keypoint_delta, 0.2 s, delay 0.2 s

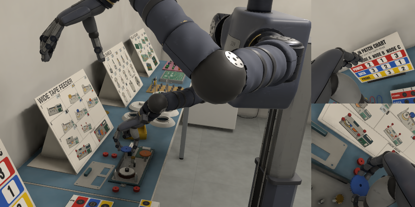R -65 648 1239, 0 100 0, -96 0 27, 36, tips 16 20 124, 24 71 126, 7 71 125, -10 43 56, -22 42 51. L -168 196 801, 0 100 0, 99 0 10, 96, tips 15 12 123, 21 -106 124, 4 -106 125, -13 -107 122, -28 -104 102. Base. Camera 699, 3 35 94, 100 -7 0

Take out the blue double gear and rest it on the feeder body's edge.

R501507500485500504513500496t501511498i499495499m500495499r500500500l501500501 L500500500500500500500500500 B500500500
